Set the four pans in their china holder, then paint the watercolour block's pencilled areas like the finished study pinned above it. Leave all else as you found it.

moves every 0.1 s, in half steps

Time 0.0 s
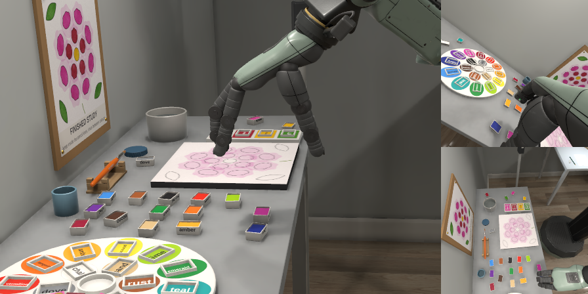C517 R515570480500600500403500524115t519487648i527625649m505626650r484626645e605545530

hold
Rm500498500
Ri497500500m500477498r500488501
Ri495500500m501448482r500451492
Ri493500499m502437455r502431465
Rm502456451r503443438
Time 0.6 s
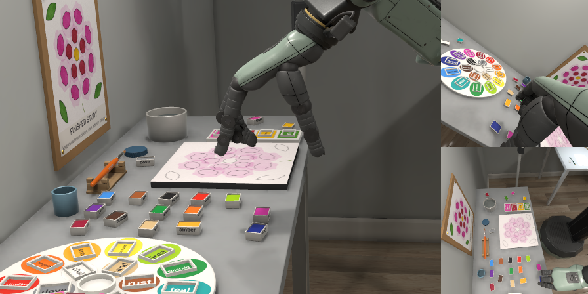C517 R515570480500600500403500524091t519487648i522623649m506571628r483574634e605545530

Rm502482466r504475446
Rr501495472
Rm500498492r500500492
Ri500501500m500500494
R502492510t500503501i500497500m500500496
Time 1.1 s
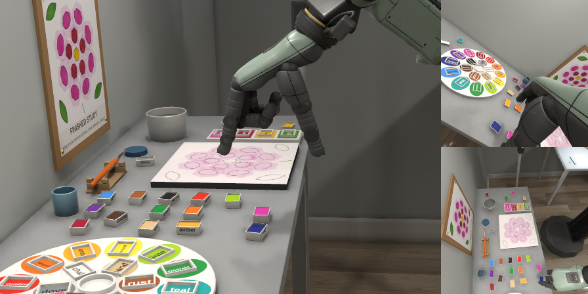C517 R515570480500600500403500524080t520487647i520621650m508552591r487549580e605545530

R505478526t500507501i500493500
R509472554502500502500t500510501i500491500
R512472583504500504500t500511500i500491500
R515476603506500504500t500510500i500491500
R518478611506500504500t500510500i500490500
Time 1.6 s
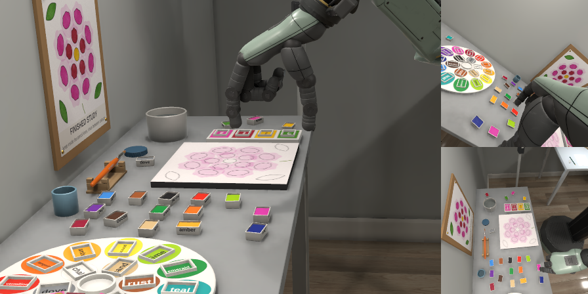C517 R517563498497600502403497524059t520501649i520607650m508553589r487549580e608551538

R518482615506500504500t500510500i500489500
R518482615508500504500t500511500i500489500
R518482615508500504500t500511500i500495500
R520482615508500506500t500510500i500495500
R520482617510500505500t500502500i500495500
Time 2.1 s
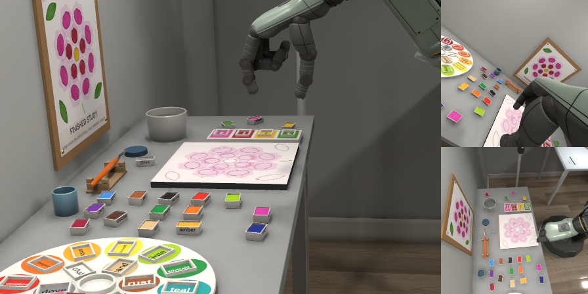C517 R522558530492599508403491523037t520518649i520594650m508553589r487549580e616558553

R518482615510498505500t501514498i502481497m500500497r500500497
R518482615508498506500t500501500i500499500m500500501r500499500
R518482615508500506500t500501500i500501500m500500501r500500501
R518482615510502503500i498508501
R518482615510500503500i499503500
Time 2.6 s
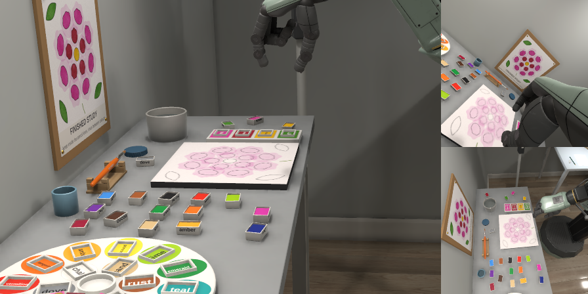C517 R527553562487598515404484521029t520522649i520588650m508552590r487548580e623562564

R518482615508500506500
R520482615508500506500
R520482613508500506500
R518482613508500506500
R518482613508500506500
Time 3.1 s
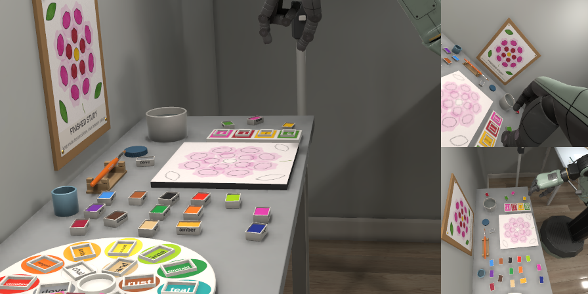C517 R531548594482596522404478519030t520522649i520590650m508552589r487549580e628564574

R518482613508500506500
R517484601506502504500
R514486583504502502500
R509492552
R503496520
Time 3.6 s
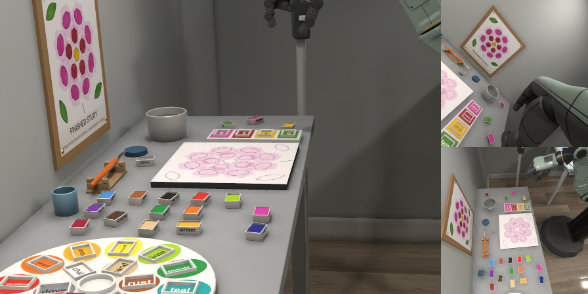C517 R535544619479594526405474518030t520522649i520590650m508552589r487549580e627563582

hold
hold
hold
hold
R498502500
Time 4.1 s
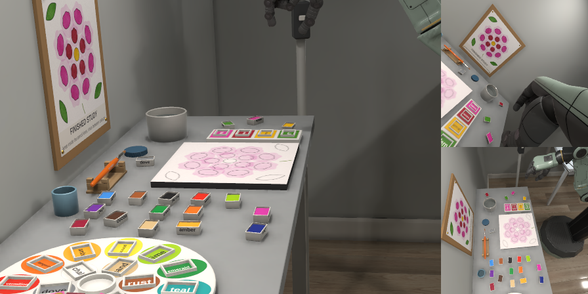C517 R535544619479594526405474518030t520522649i520590650m508552589r487549580e627563582

R500510500e502510500
R500522500e502524500
R500534500e502536500
R500546500e506542498
R500550500e508544496
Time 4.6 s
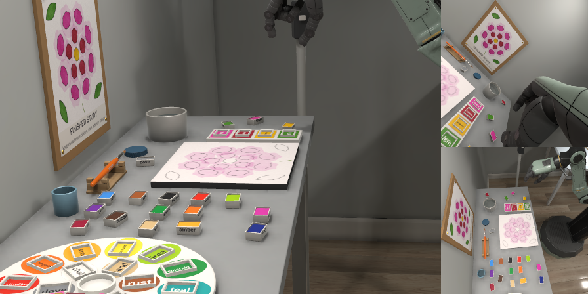C517 R535551619479594526405474518030t520522649i520590650m508552589r487549580e628570581

R500544500e504542498
R500540500e500540500
R500540500e502540500
R500538500e500540500
R500538500e500540500
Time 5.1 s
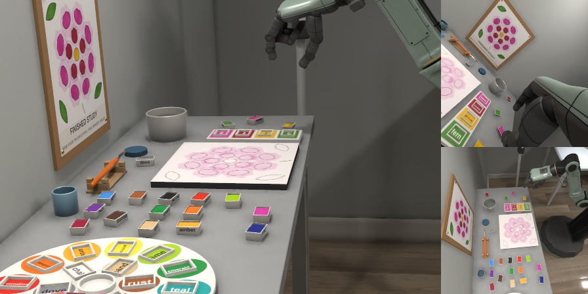C517 R535563619479594526405474518030t520522649i520590650m508552589r487549580e629581581

R500538500e500540500
R500538500e500540500
R500536500e498540500
R500530500e492538502
R500516500e490528504
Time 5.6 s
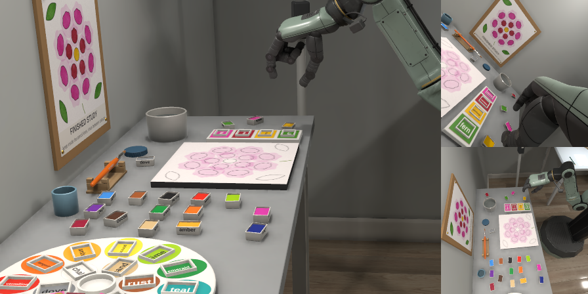C517 R535573619479594526405474518030t520522649i520590650m508552589r487549580e628592581

R500504500
hold
hold
hold
hold
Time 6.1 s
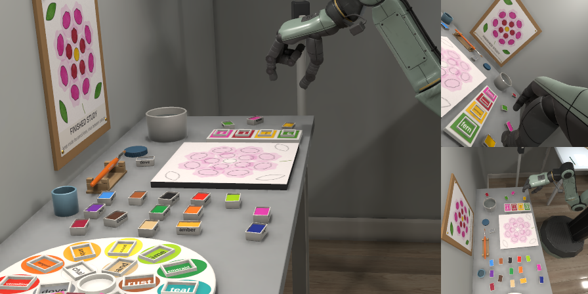C517 R535574619479594526405474518030t520522649i520590650m508552589r487549580e627593582

R483498511498494498500t500504500i500497500
R461500524496488494500t500505500i500496500
R440514539492480490500i500496500
R426528548487472487500t500501500i500499500
R426530550485470485500t500511498i501489498m500500498r500500498
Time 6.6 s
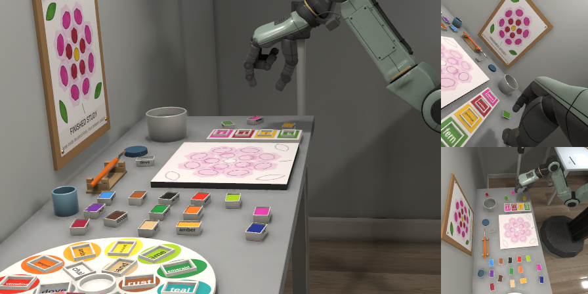C517 R521577627484598516401484503023t520527648i520587650m508552589r487549580e615588591

R432528547485470487500t500501500i500499500m500500501r500500499
R436526543487472489500t500506499i501494499m500501500
R440526539490474491500t499495501i499503501m500500501r500500501
R442524537490476491500
R448526535492480492500
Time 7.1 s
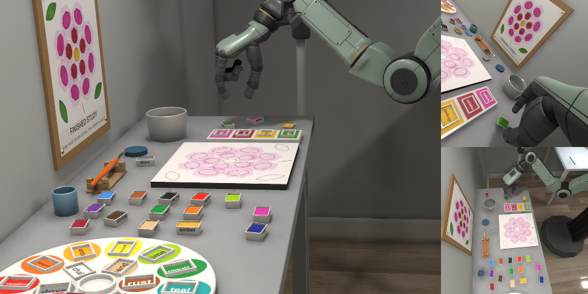C517 R505585638494600501402495479021t519528649i520584650m508552589r487549580e599574606

R457530526494486496500
R471530517496492498500
hold
R498504500
hold
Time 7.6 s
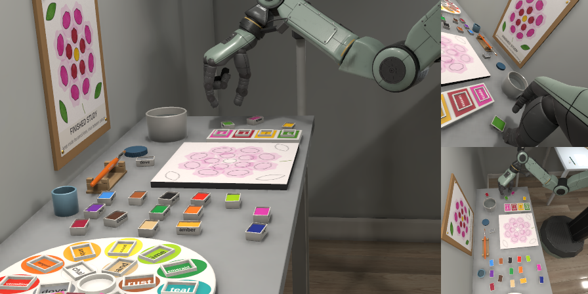C517 R500589641496600499404496474022t519527649i520584650m508552589r487549580e594569610

hold
R500516496
R502534492
R501544488
R501546488
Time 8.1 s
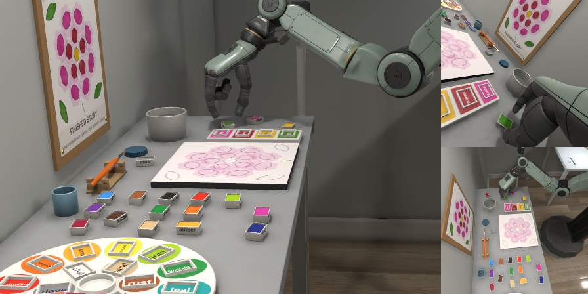C517 R500597639496600499404496474022t519527649i520584650m508552589r487549580e596571608

R502540492
R500526494
R500514496
hold
Rt501500500
Rt501502500i500499500
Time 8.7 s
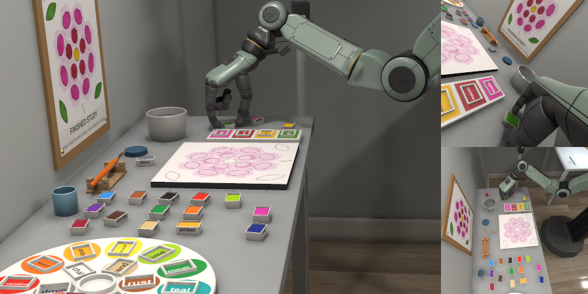C517 R500601638496600499404496474022t519528648i520584650m508552589r487549580e598573607

Rt501506500i501495500
Rt501509500i501492500
Rt501512500i501490500
Rt500502500i500499500
Rt500505499i500495499m500500498r500500498
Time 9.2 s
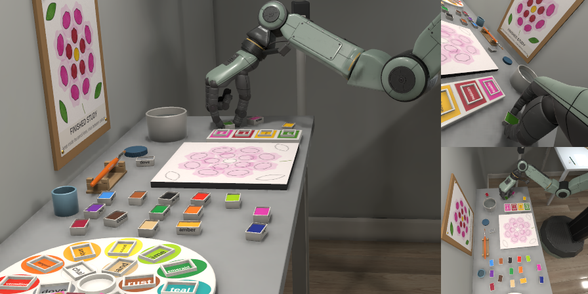C517 R500601638496600499404496474010t519535649i521577650m508552589r487549580e598573607

Rt501508497i501491497m500500496r500500496
Rt501510497i502490497
R500500500t501510498i501492498m500500496r500500496
R500484500m500500496r500500497
R500464500m500500496r500500497
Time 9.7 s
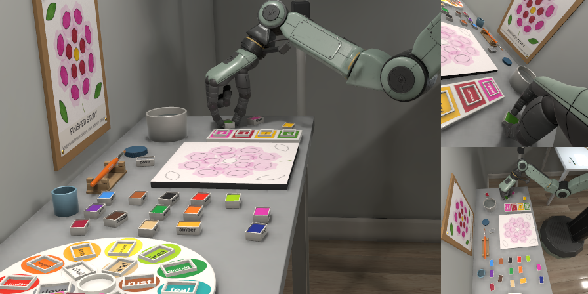C517 R500599638496600499404496474008t520537648i521575650m508553583r487549574e598573607

R500452500m500500496r500501497
R500452500
R500470502m500500496r500501497
R500490500
R500500500m500501497r500501497
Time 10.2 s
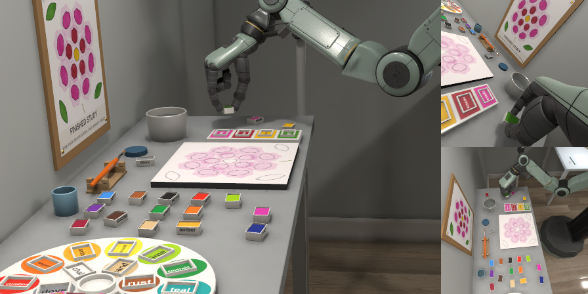C517 R500591638496600499404496474008t520537648i521575650m508553577r487550569e596571608

hold
R502498500
R506484494500502500500
R515472485500504500500
R536480464498512498500
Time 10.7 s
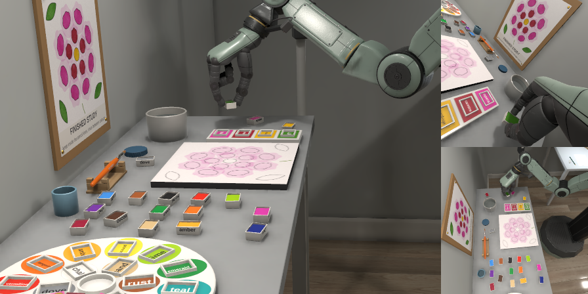C517 R503587635496600499403495477008t520537648i521575650m508554576r487551568e596572608

R557492445498520496500
R569498436498528498500
R573500432498532498500
R575502430500534498500
R576502426502534498500
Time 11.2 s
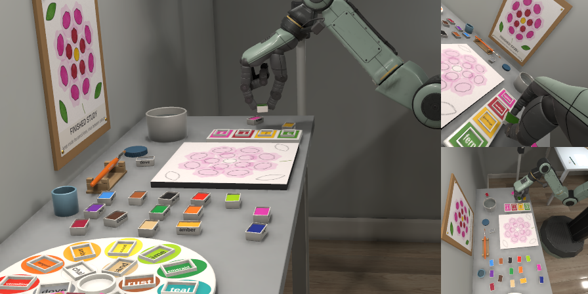C517 R522587618496600499400496505008t520537648i521575650m508554576r487551568e611585593

R571512432502532498500
R559524445502526500500
R538532466500516500500
R517534483
R504522496
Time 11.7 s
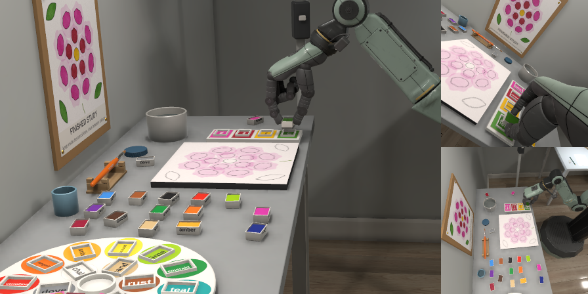C517 R533594607496600501402496521008t520537648i521575650m508554576r487551568e627593581

hold
R500500500
hold
hold
R500504500
R498510500
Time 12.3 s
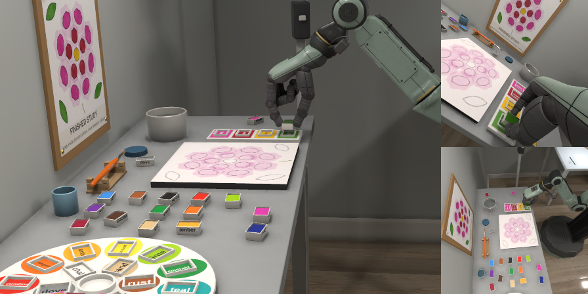C517 R533594607496600500402496521008t520537648i521575650m508554576r487551568e627593581

R500512500500502500500
R500510500
R500508500
R500508500
R500508500
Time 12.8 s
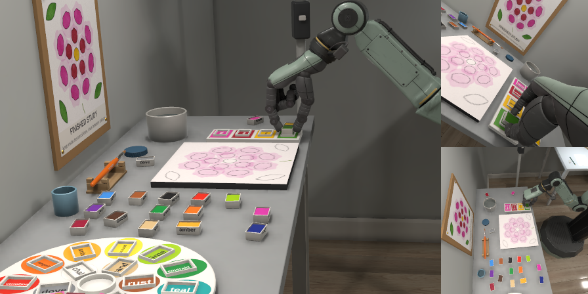C517 R533597607496600501403496522008t520537648i521575650m508554576r487551568e629593580

R500508500
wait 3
Rt500505499i501495499r500501500
Rt500501500i500499500r500501500
R500500500t500499500i500501500r500499500
Rr500499500
Rt500499500i500501500
Rt500499500
Rt500497500i499502500
hold
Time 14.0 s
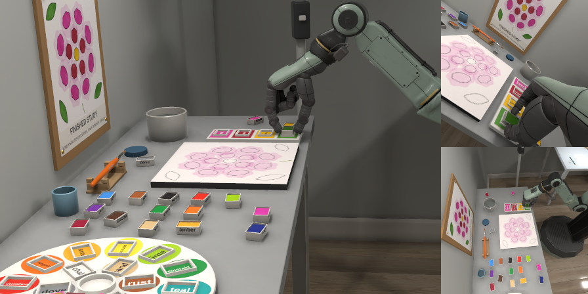C517 R533598607496600501403496522013t519534649i520578650m508554576r487551568e630594580

Ri500501500
Rt500498500
R500494500t501497500i500501500
R500476502t500493500i499505500m500499505r500499505
R503462514500502500500t500495500i499505500m500500507r500499506
R506460542500506500500m500500507r500499507
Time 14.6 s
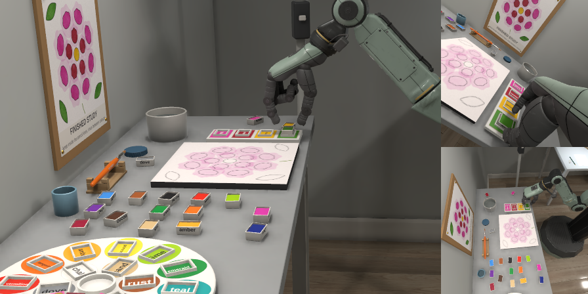C517 R533592610496600501403496523022t520527648i520584650m508553582r487549573e627593581

R511468568500512500500m500500503r500499507
R514478583500514500500i500501500m500500503
R514488581500512500500
R509500560502510498500t500501500m500500503r500500501
R506508536m500500503r500500501
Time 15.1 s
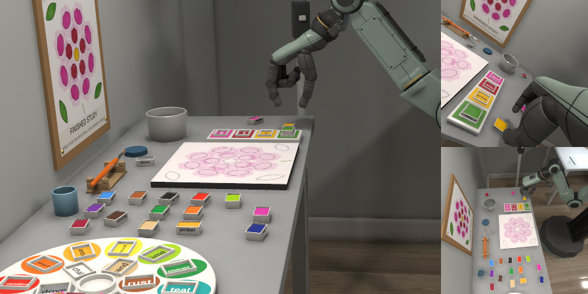C517 R536589629496600501406496533022t520527648i520585650m508553586r487548579e622590589

R503508514502502500500
Rm499500502
Rm499500502
hold
R498506500m500500501
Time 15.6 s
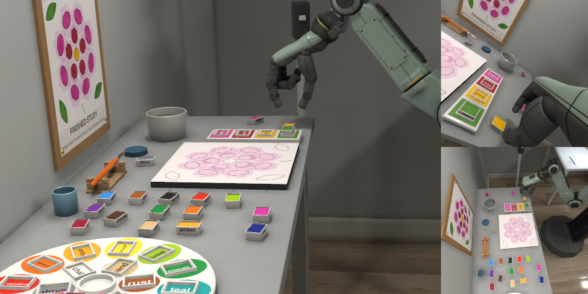C517 R537589630496600502406496534022t520528648i520585650m508552589r487548580e623591589

R498520496
R496534492
R496544492
R496546492
R496536494
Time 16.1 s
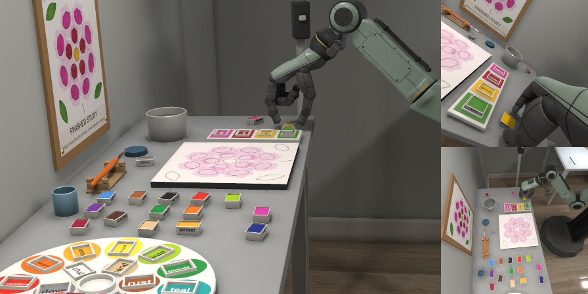C517 R535599628496600502406496533022t520528648i520585650m508552589r487548580e628592586

R498522496
R500510498
hold
Rt500502500i500496500
Rt500505500i501493500
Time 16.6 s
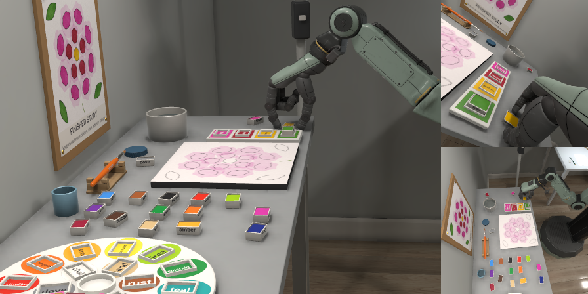C517 R535601627496600502406496533020t519528648i520583650m508552589r487548580e629593585

Rt500509500i501490500
Rt500511500i500494500
Rt500510500i500494500
Rt500504500i500495500
Rt501501499i501495499
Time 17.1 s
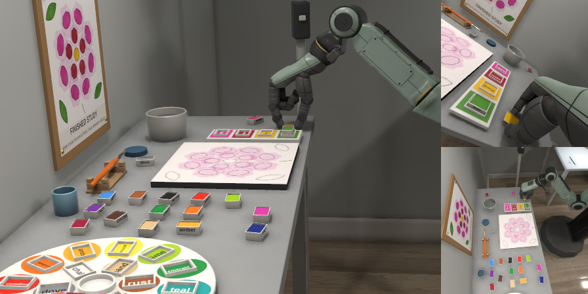C517 R535601627496600502406496534009t519536649i521576651m508552589r487548580e629593585

Rt501505498i502492497m500500497r500500498
Rt501510497i502489496m500500496r500500496
Ri501491497
R500496500m500500496r500500496
R500478500i501491498m500500496r500500497
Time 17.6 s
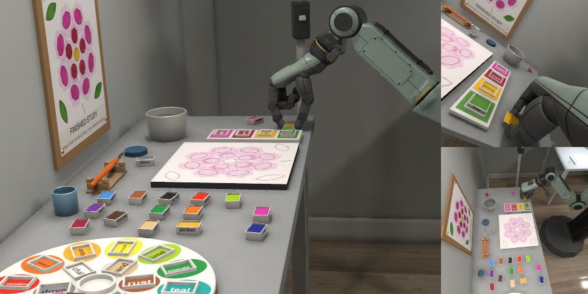C517 R535601627496600502406496534009t519535649i521573650m508553584r487549574e629593585

R500460500m500500496r500500497
R500450500t501511497m500500496r500501497
R500456500
R498476500m500500496r500501497
hold
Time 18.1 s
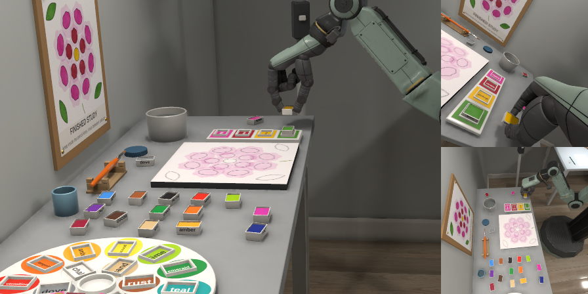C517 R535591627496600502406496534008t519536648i521574650m508553578r487550570e624591588

R500500500m500501497r500501497
hold
R498492498
R494478492t502510498r499501499
R481472477500496500500
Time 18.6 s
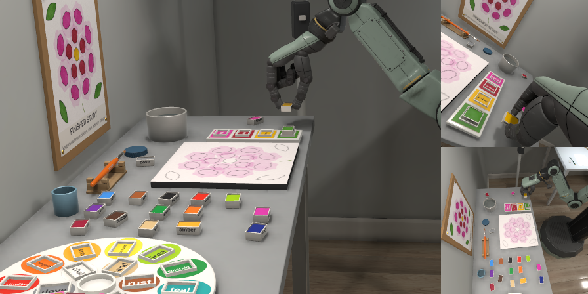C517 R534588626496600502406496533009t519536648i521574650m508554576r486551567e622590588

R457484450498490500500
R443502433498486500500
R443516433500486500500
R455524446500488500500
R474530469
